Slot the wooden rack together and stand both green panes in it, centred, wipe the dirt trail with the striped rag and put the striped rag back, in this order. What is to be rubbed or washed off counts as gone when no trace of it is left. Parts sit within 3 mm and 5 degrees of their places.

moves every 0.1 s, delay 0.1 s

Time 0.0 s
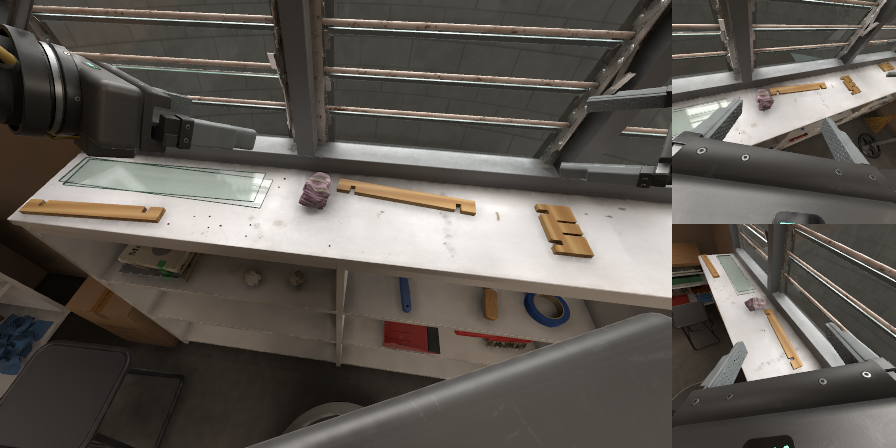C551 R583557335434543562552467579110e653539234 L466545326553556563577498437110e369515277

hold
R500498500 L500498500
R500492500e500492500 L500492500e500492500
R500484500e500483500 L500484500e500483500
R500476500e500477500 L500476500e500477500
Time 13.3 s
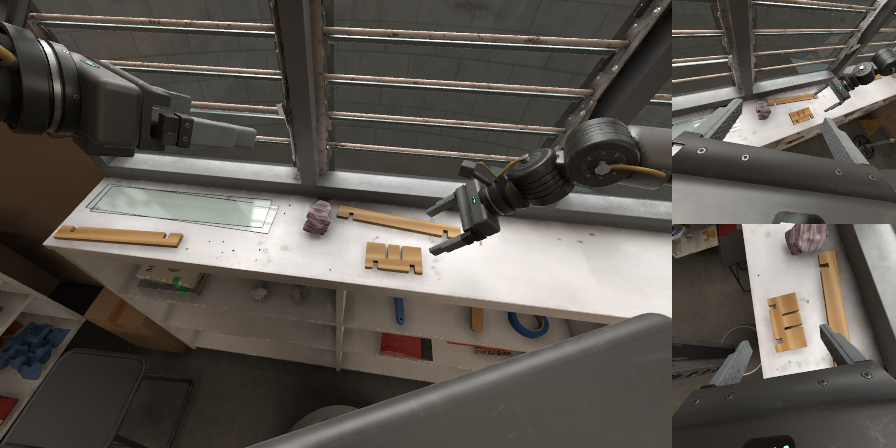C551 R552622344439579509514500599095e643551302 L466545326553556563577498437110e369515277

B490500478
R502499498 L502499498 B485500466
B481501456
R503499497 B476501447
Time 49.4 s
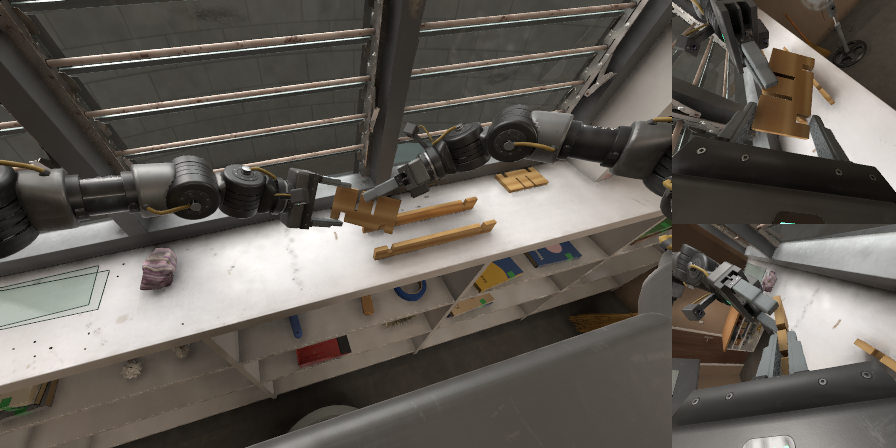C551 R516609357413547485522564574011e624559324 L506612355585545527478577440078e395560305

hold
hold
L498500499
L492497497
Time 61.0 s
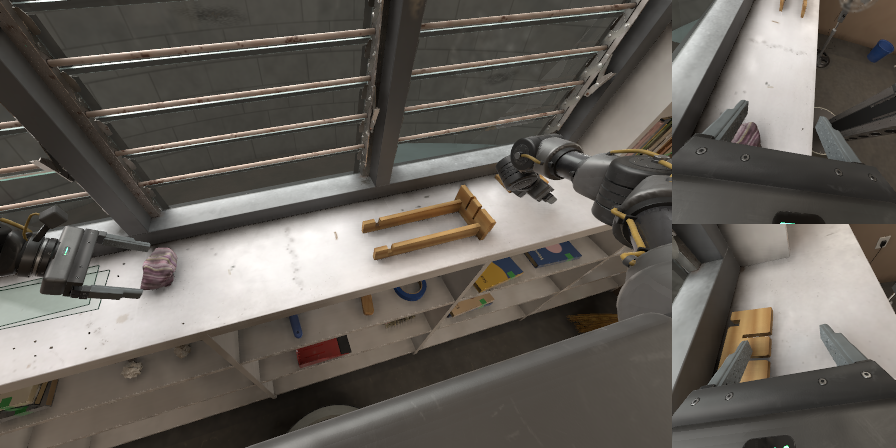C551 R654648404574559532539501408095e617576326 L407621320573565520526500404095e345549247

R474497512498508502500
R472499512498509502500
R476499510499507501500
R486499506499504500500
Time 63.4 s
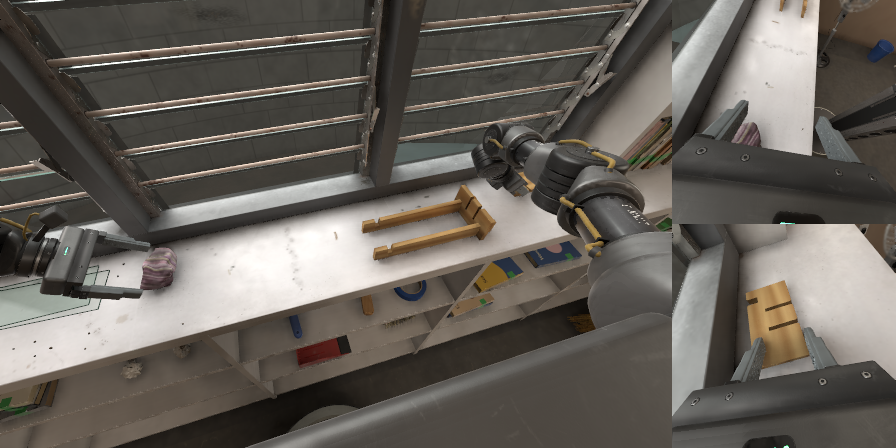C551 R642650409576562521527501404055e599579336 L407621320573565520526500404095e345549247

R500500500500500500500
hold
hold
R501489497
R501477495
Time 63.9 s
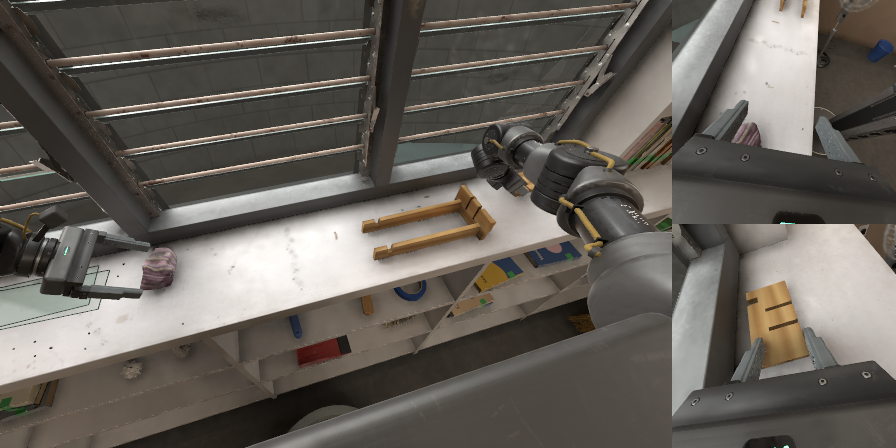C551 R642650409576562522527501404055e599579336 L407621320573565520526500404095e345549247

R502463492
R500457489500499500500
R496461488500497500500
R491471489500495500500
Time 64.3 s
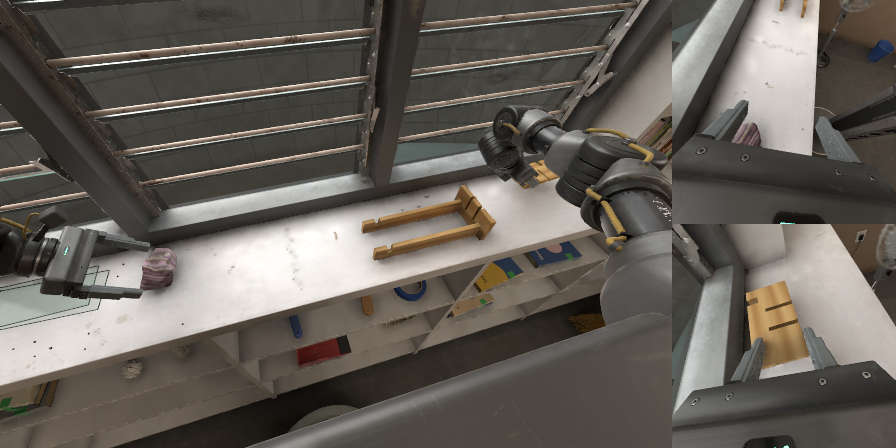C551 R642637406575562522528501404055e607572334 L407621320573565520526500404095e345549247

R487479492500494500500e511481497
R484484493500493499500e507469502
R479486489500490500500e506458501
R468484481499485500500e509451499
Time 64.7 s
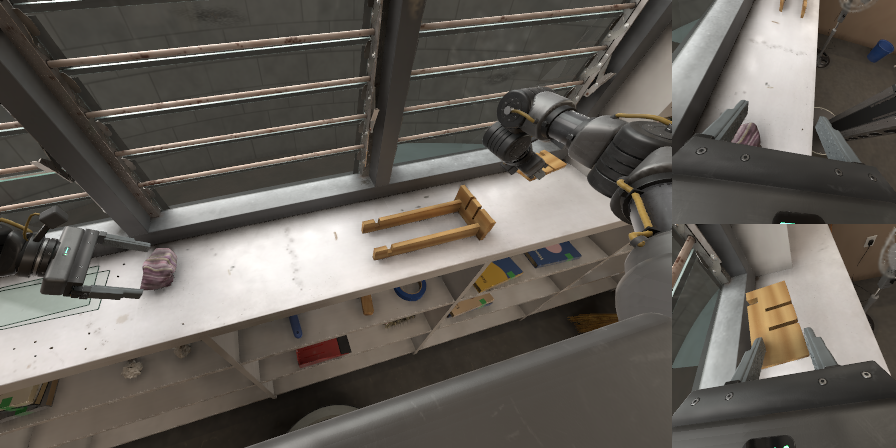C551 R637627402573561530536502407054e613564332 L407621320573565520526500404095e344549247

R457484475499480500500e509455496
R448487471499475500500e509465493
R443492471499473500500e505475495
R440495472499472500500e498477499
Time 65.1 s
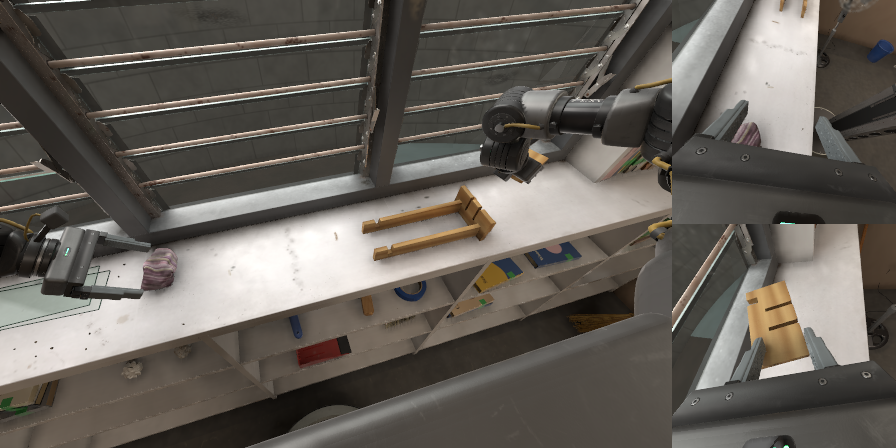C551 R620621394562561549561501421055e617547330 L407621320573565520526500404095e345549247

R438496475500472500500e492479503
R437497474500471500500e487481506
R437497474499471500500e486486507
R440497475499473500500e489493506
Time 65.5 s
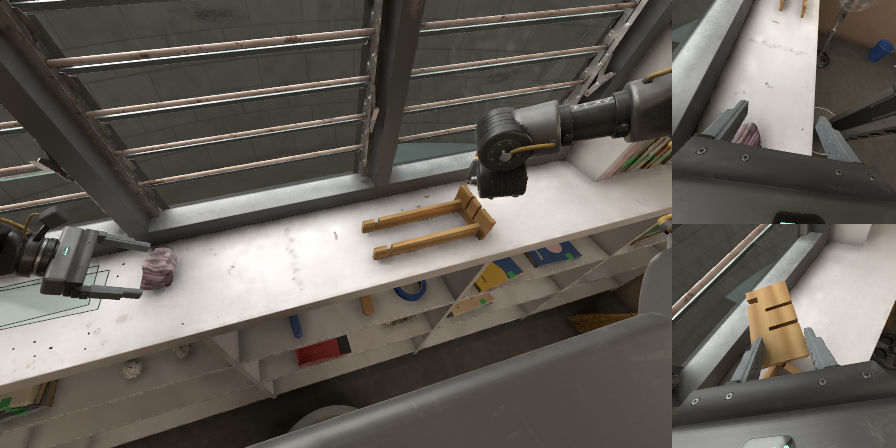C551 R595619382538561569587501451055e615538331 L407621320573565520526500404095e345549247

R447499478499476501500e494500504
R461500484500482501500
R469500489500485501500
R467501489499484501500
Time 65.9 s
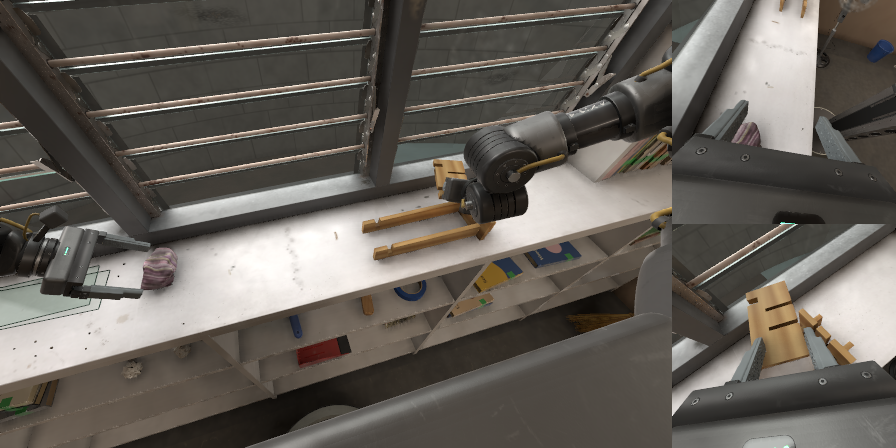C551 R574619374514562577598500482055e611537333 L408621320573565520526500404095e345549247

R458501485499480501500e523525488
R447502481499475502500e534544479
R447501482500475502500e533548476
R466498489501483501500e522530483
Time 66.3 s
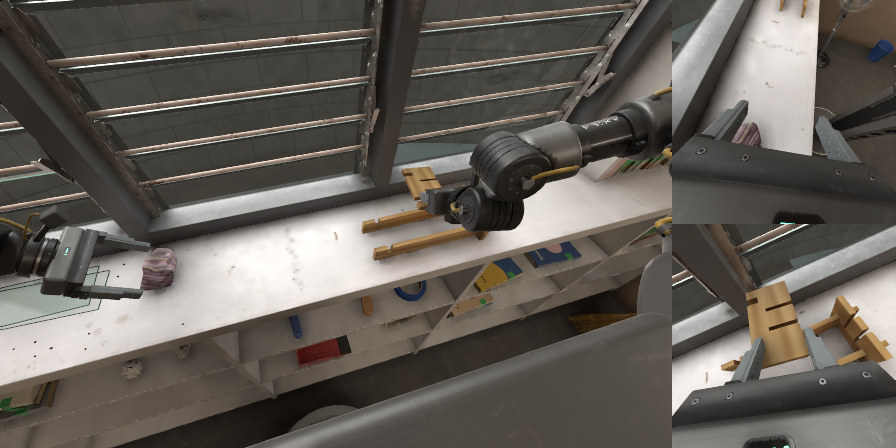C551 R557620368492564577600501509055e619546329 L407621320573565520526500404095e345549247

Re511511491
R496498499
hold
hold
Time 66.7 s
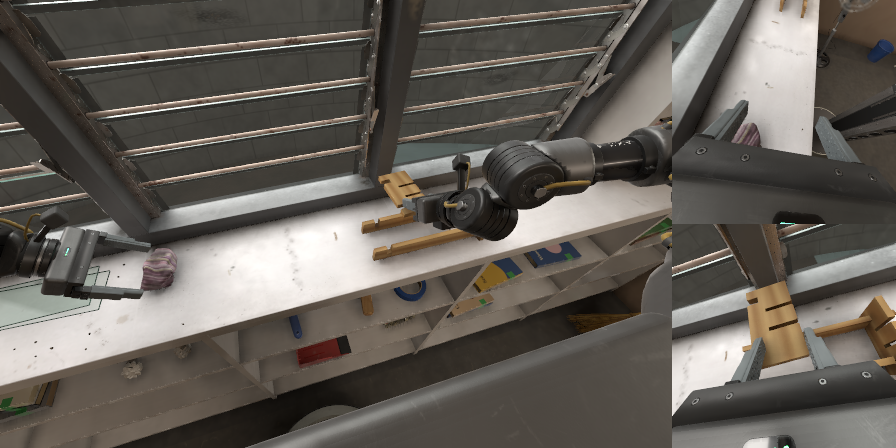C551 R549620366480563575597502524054e624554325 L407621320573565520526500404095e345549247

R483501494500492501500
R458503485500480501500
R441503480501472501500e500526497
R436503479502470501500e493523504
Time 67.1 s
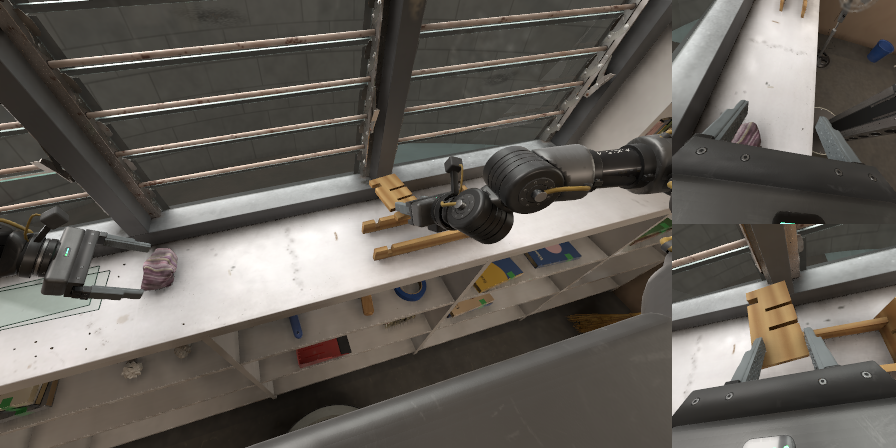C551 R541621363471563572593502535055e625559323 L407621320573565520526500404095e345549247

R445502483502475501500e490519507
R460502488501482501500e489514506
R468502490501485500500e489512507
R468503489501485500500
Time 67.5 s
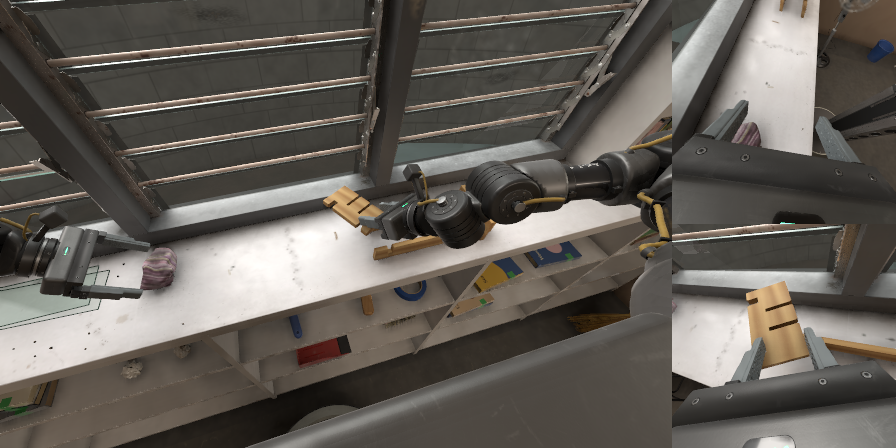C551 R519622356448562559576502565054e621566326 L408621320573565520526500404095e345549247

R459505487501480500500
R447507485501475500500
R439509484500471500500e464508521
R437510483500469500500
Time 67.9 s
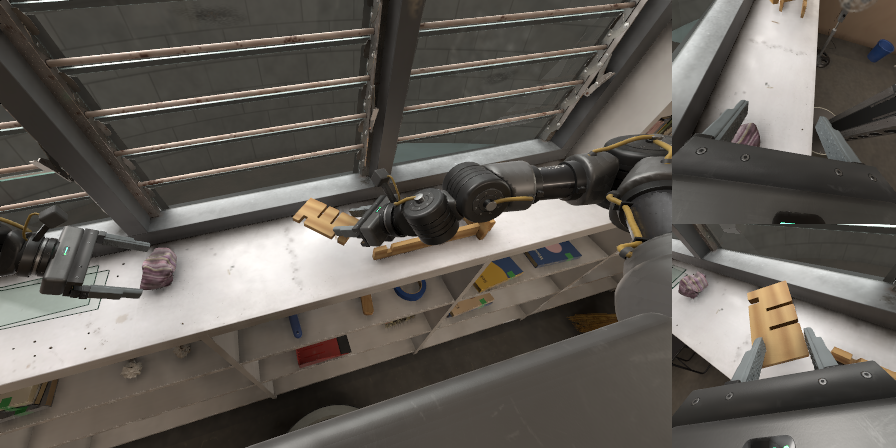C551 R502624352434562543555500584054e611571332 L407620320573565520526500404095e344549247

R438511483500468501500
R439513483500469501500
R444515484500471500500
R452516488500475500500e446502514
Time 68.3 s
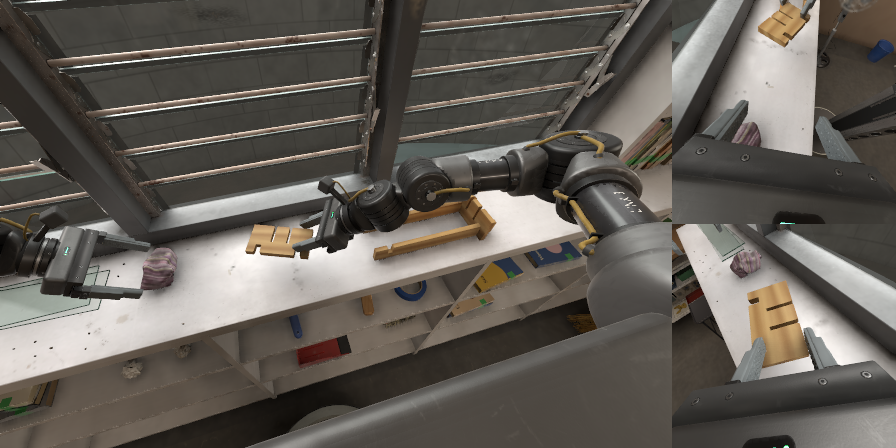C551 R476629345422561510513500599054e593574340 L407621320573565520526500404095e345549247

R464516491500481500500e457502509
R476513495500487500500
R485518498500492500500
R490526501500495500500
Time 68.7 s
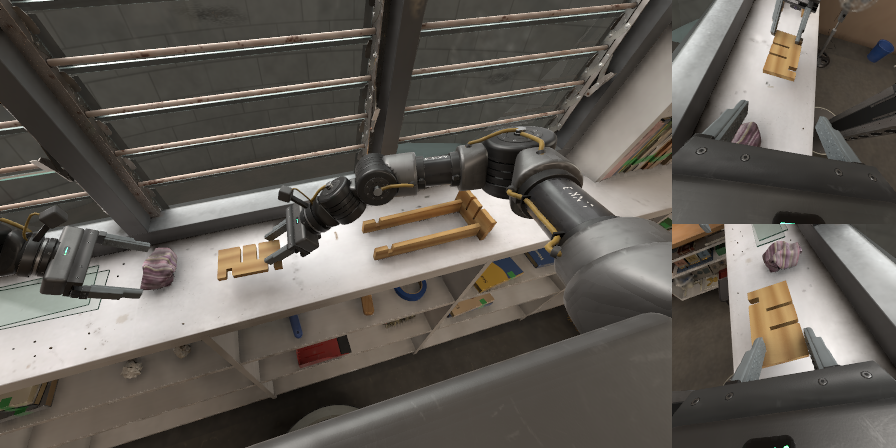C551 R460636341422562487484501599054e575576344 L408621320573565520526500404095e345549247

R493531502500497500500
R497529502
R499520502
hold
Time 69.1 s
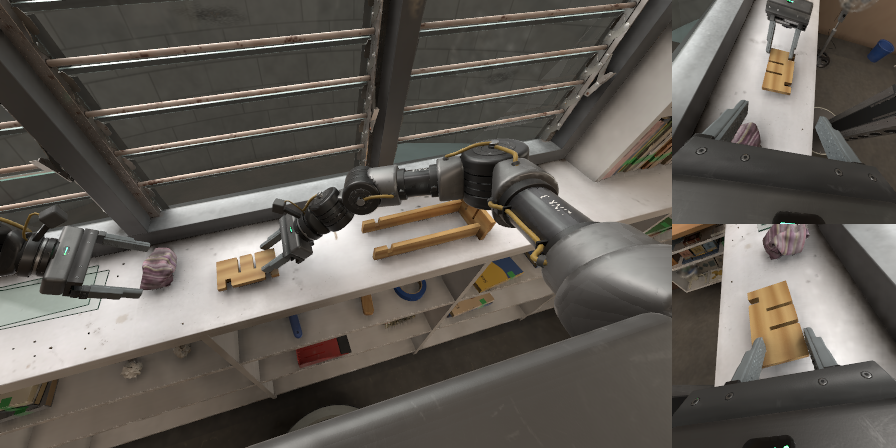C551 R457647342423562483478501598054e568582343 L407621320573565520526500404095e345549247

hold
hold
hold
R500500500500500500510 L509504504
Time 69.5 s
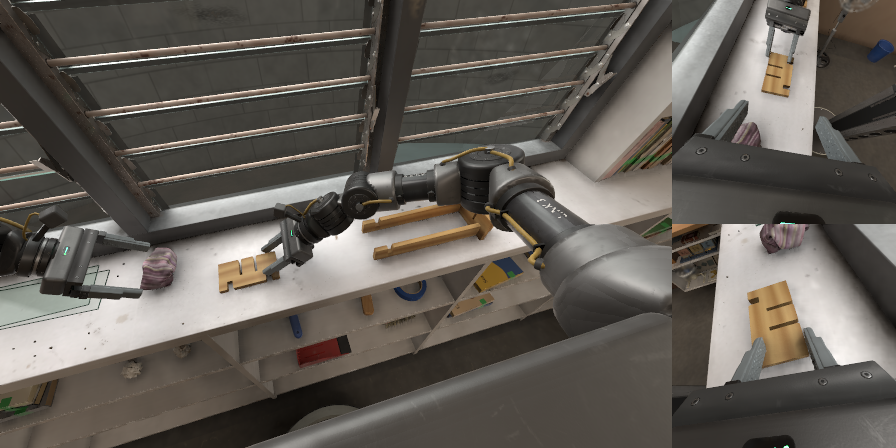C551 R457649342423562483479500598054e568583343 L407621320573565520526500404095e345549247

L520509509e504501517
L535516516
R501499500 L545520521500499501500
R502492501 L549522522
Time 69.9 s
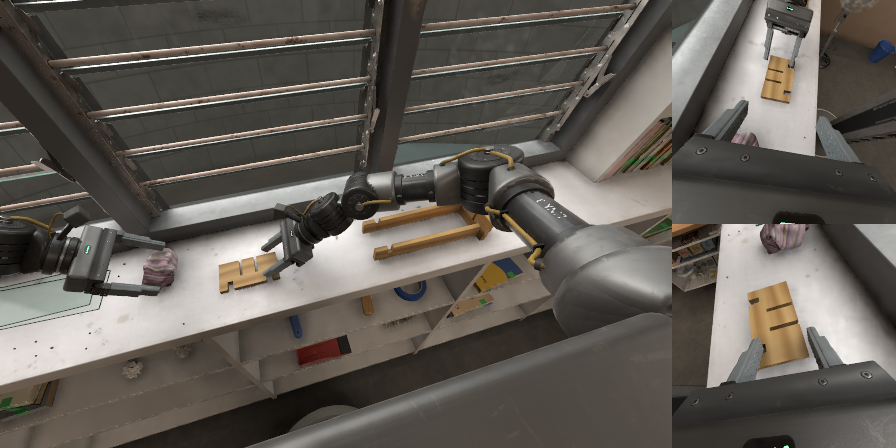C551 R457650342423562483479500598064e568583343 L415625324573565520526500404095e347551254

R503481501 L545523520500499500500
R508470501 L532528514
R512464502 L518533508
R513469503 L507532503501499500500
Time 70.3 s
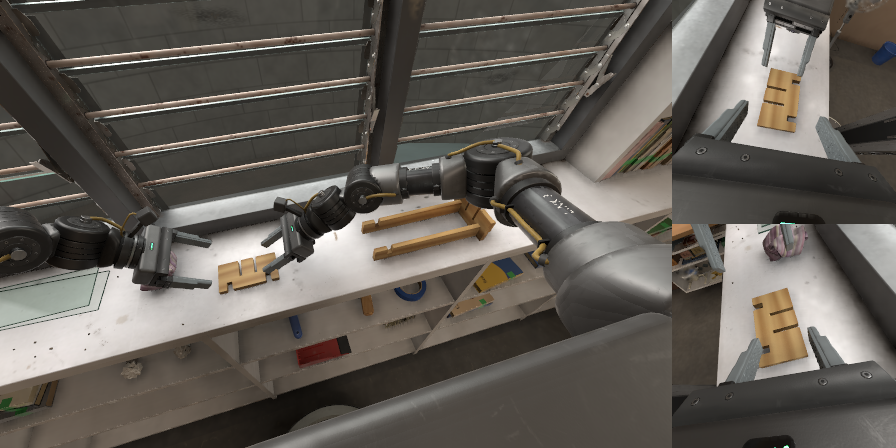C551 R458643342423562483479500598064e570579343 L433635331573566520527499404095e354559267

R511475502 L503526500
R512482499498501500500 L500515500
R516483497496504500496
R525477494493507500500
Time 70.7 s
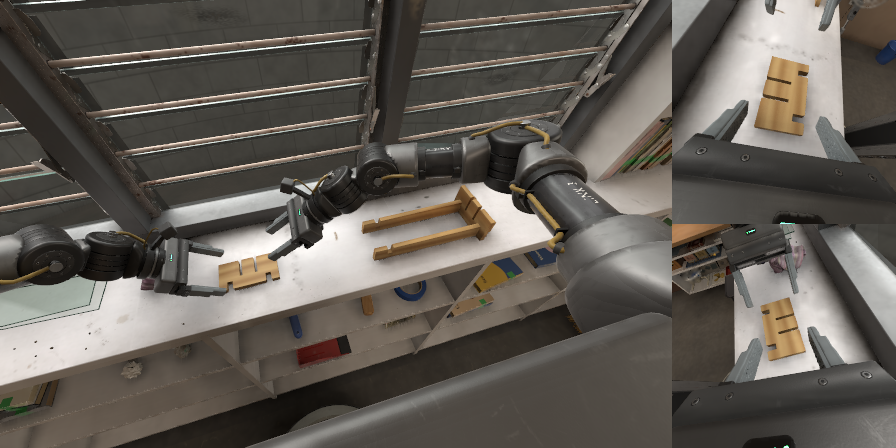C551 R463632343423562483480501598064e577572345 L435646332573565521528500404095e357566271

R533468493490509499493
R539463491488511499500 L501499499
R542461490488512499497
R542461490487512499500e548477484
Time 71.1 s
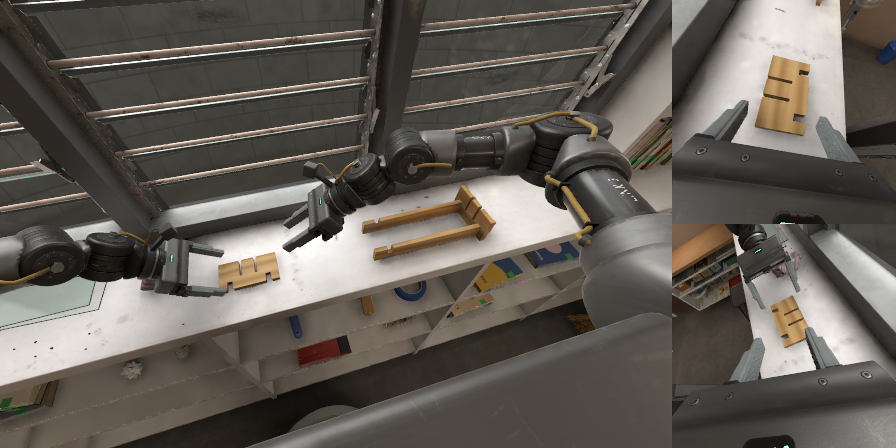C551 R476620340422560485492514599057e592567342 L435646332573565521528500404095e357566270

R541462490487512499497e544476482
R542461490487512499500e543476479
R542461490488512499497e544475475
R542461489488512499500 Le501497503
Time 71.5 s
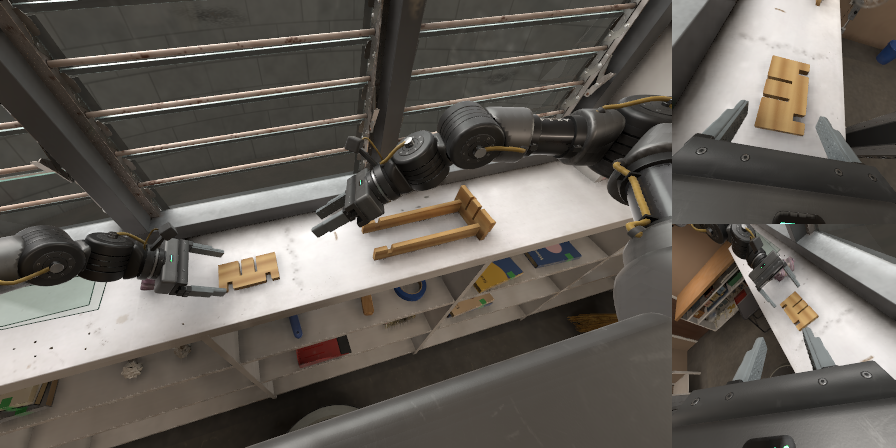C551 R493604336420559489510531594051e611557334 L435646332573565521528500404095e357566270

R542461489487512499500
R540463491488511499500
R536467492489510499497
R526474494491508499500
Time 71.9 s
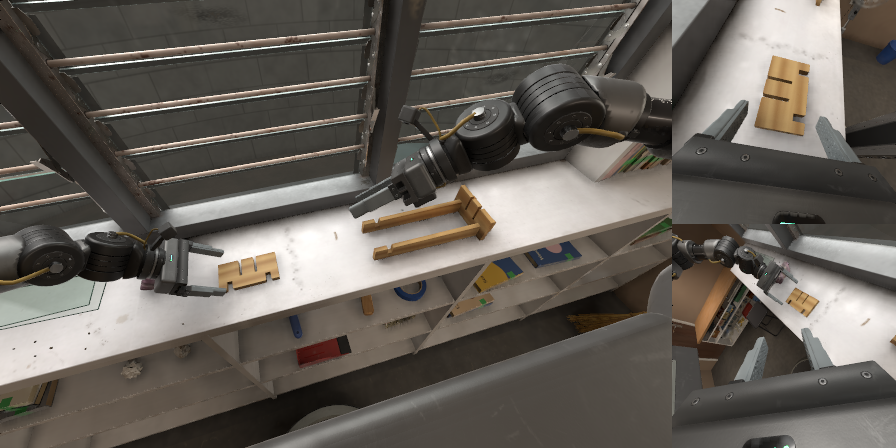C551 R511588332419558494527546584048e628548321 L435645332573565521528500404095e357565271

R518483496494505499500
R509492498
R502497500499500500500
R499499501499500500500
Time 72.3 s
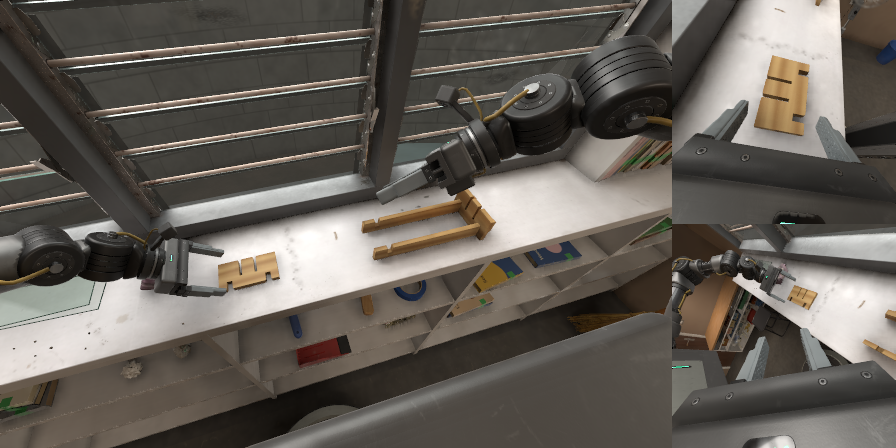C551 R519580330419559495534553578045e635545313 L435645332573565521528500404095e357565271

hold
hold
L502505500
L504510501
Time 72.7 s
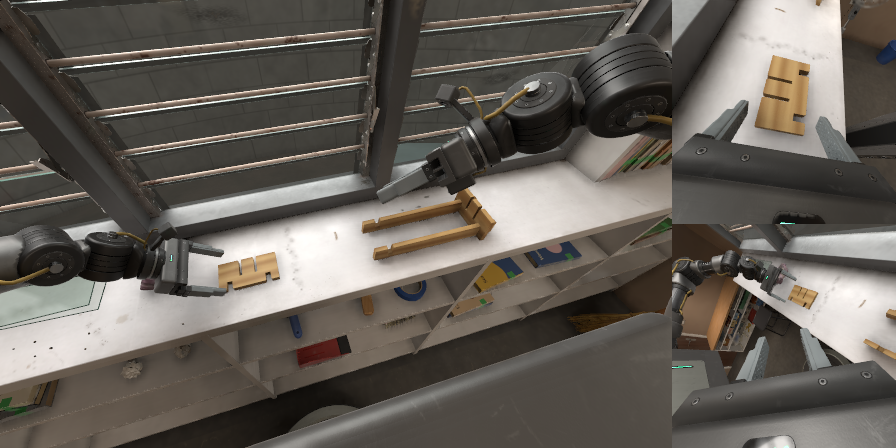C551 R519580330419559495534554577045e635545313 L435646332573565521528500404095e357565271

L505513501499500501500
L504512502499500501460
L502507501500500500460
L501503500500500500460
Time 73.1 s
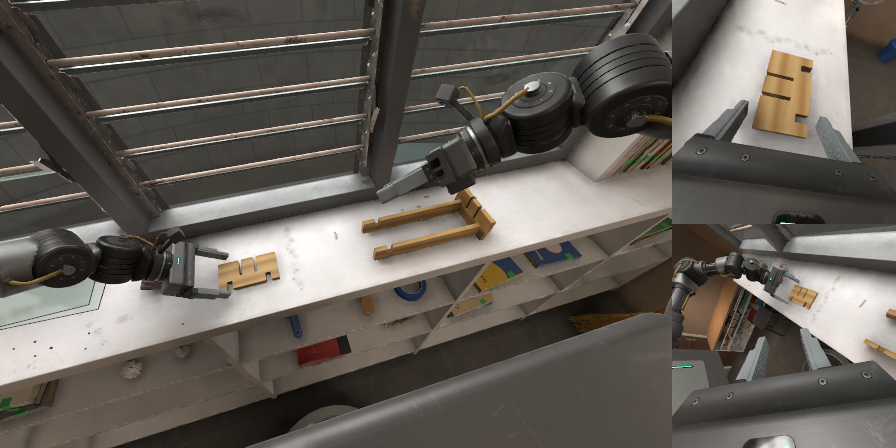C551 R519580330419559495534554577045e635545313 L436650333572566521528500404095e359567273

L500500499500500500460
R500500499 L500500499500500500490
L500500500500500500490
L500500500500500500490
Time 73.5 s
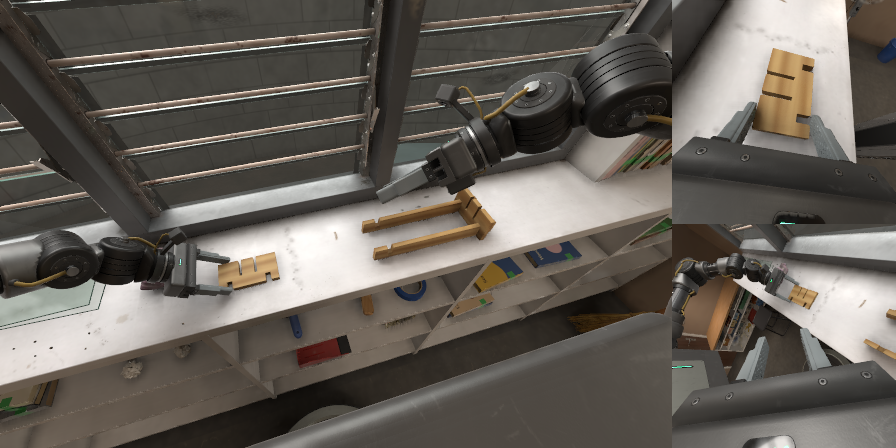C551 R519580330419559495534554577045e635545313 L437651333572566521528500404074e359568273

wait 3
L500498500
L500489500
L500478500
L504465500502501500500
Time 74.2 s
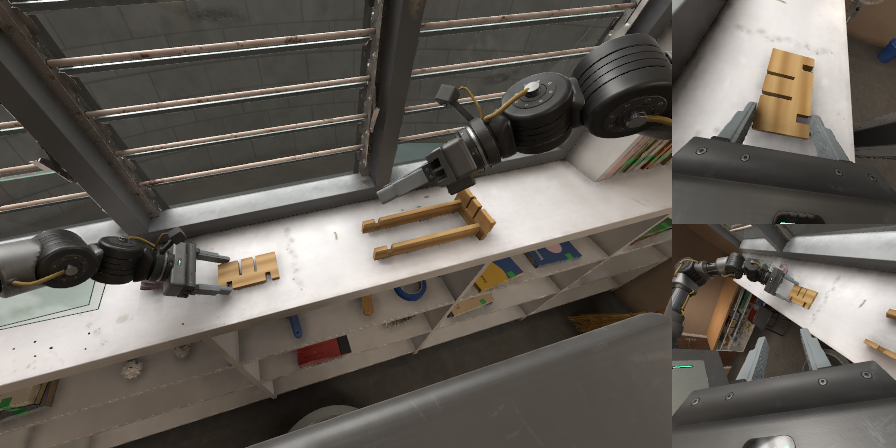C551 R519580330419559495534554577045e635545313 L437649333572566521528500404074e359567273

L511457499506503500500
L525457499512507499500
L538460498518511498500
L548462498523514497500
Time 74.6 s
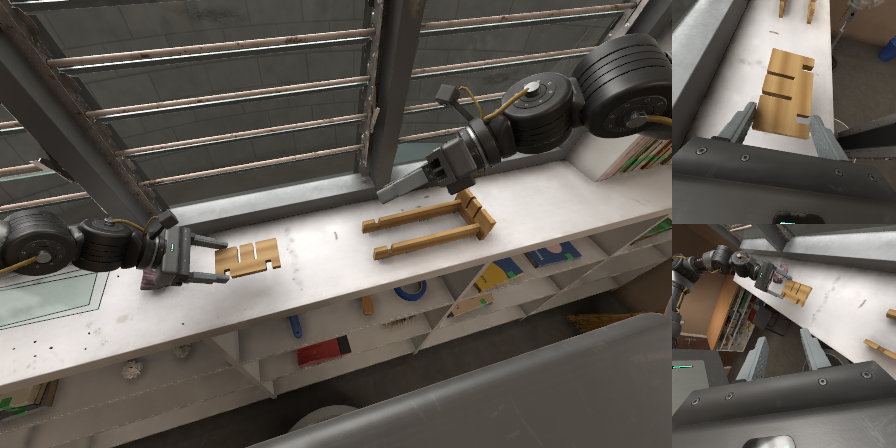C551 R519580330419559495534554577045e635545313 L442633333573564523523508403074e356560271

L553462498526516497500e509495514
L555462497527516497500
L554462497527516498500
L554461496527516498500
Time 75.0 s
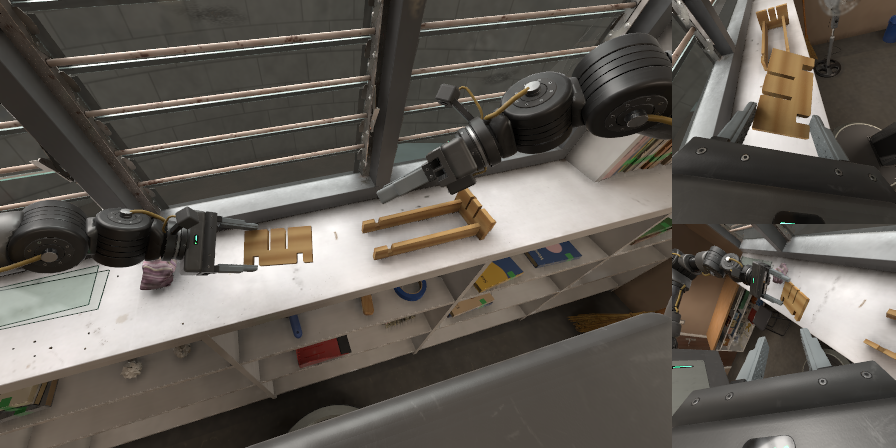C551 R519580330419559495534554577045e635545313 L463618332581552527504542409074e360557276

L554462495526515497500
L552462496525515497500
L548466496524514497500e523495524
L537474497518511498500e521495520
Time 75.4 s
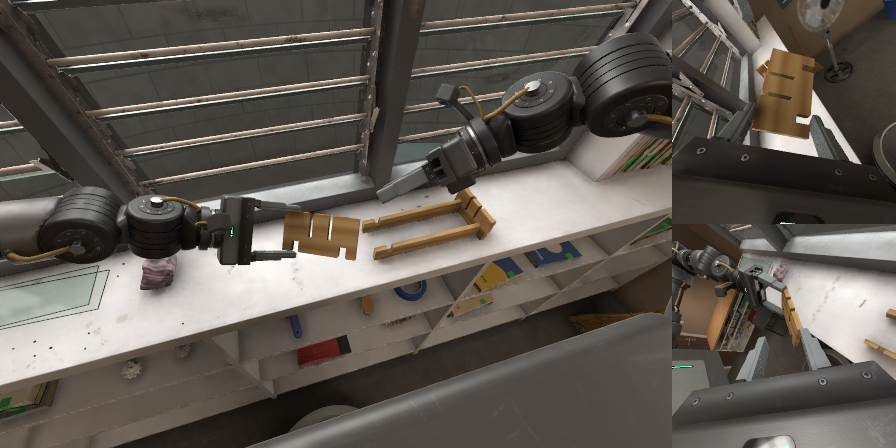C551 R519579330419559495534554577045e635545313 L485602330588539526488572432074e368557286

L525482497512507499500e514496513
L512491498506503499500
hold
L499500499
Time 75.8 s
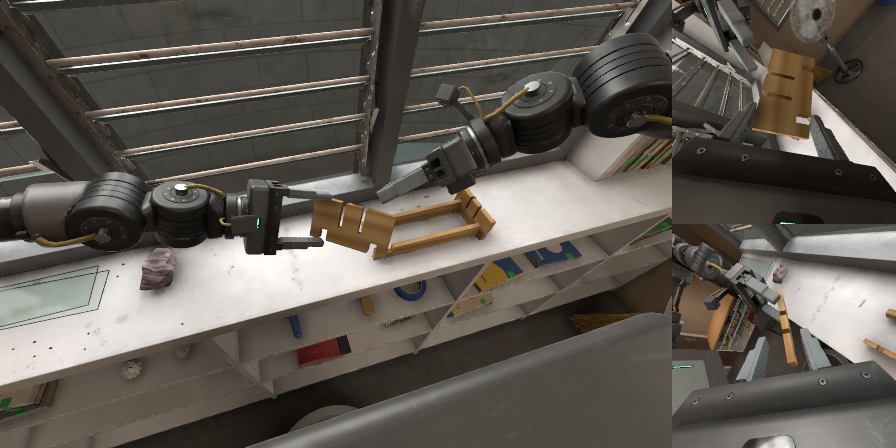C551 R519580330419559495534554577045e635545313 L496594329592533523482584449074e375555292

hold
hold
R494505500
R486510499
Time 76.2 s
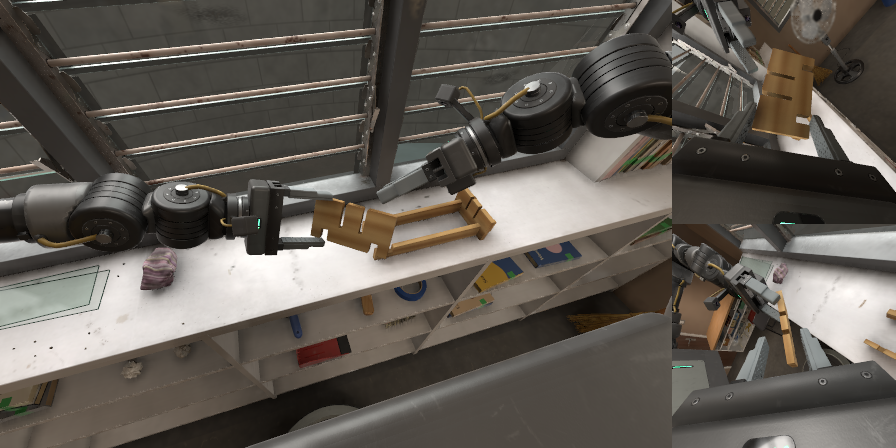C551 R519580330419559495534554577045e635545313 L497594329592532523483585449074e375556292

R478515498
R475518499
R477517499501500500500
R483512499501500500460
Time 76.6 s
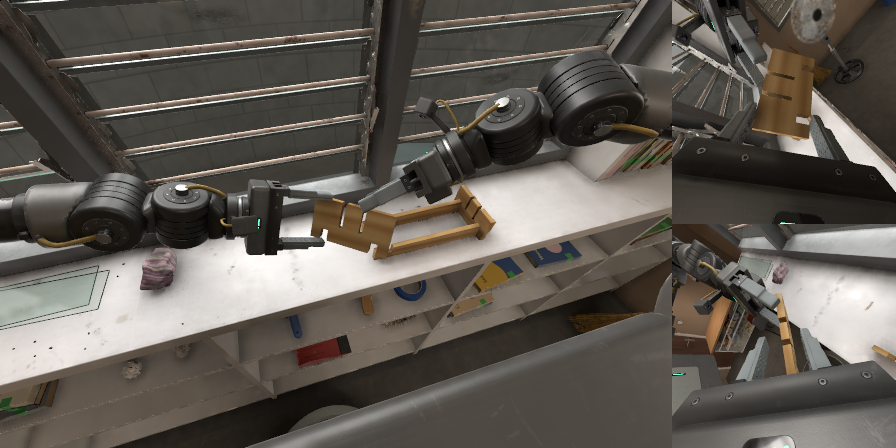C551 R511585329419559495534554577045e629547320 L497594329592533523482584449074e375555292

R491506499500500500460
R497502499500500500460
R500500499500500500460
R501500499500500500473
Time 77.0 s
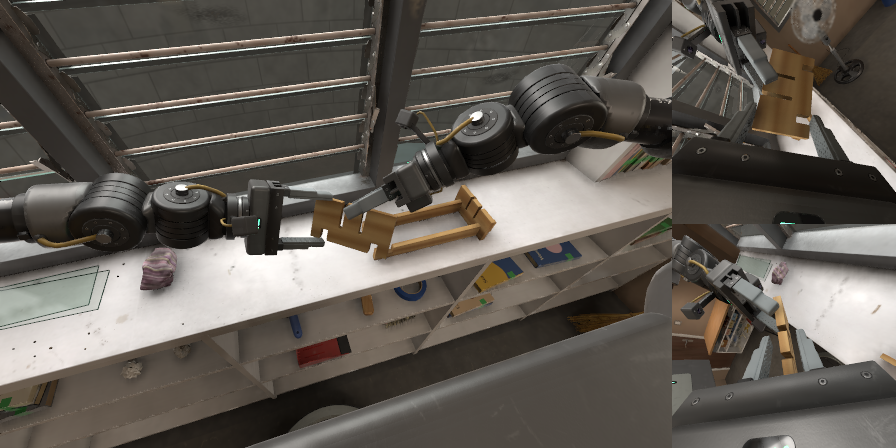C551 R506589329419559495534553578027e624549324 L497594329592533523482584449074e375555292

hold
R500500500 L499500500500500500521
hold
hold
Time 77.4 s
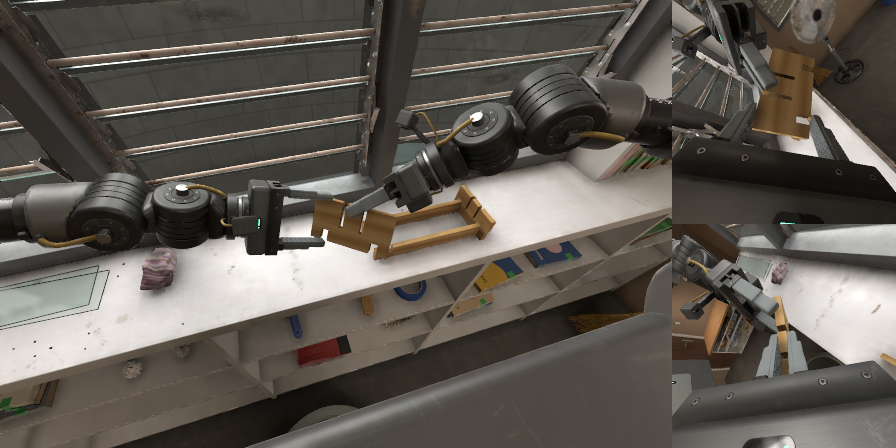C551 R507589329419559495534553578011e625549324 L497594329592533523482584449078e375555292

hold
L499499499
L491497498
R500500501 L480493495
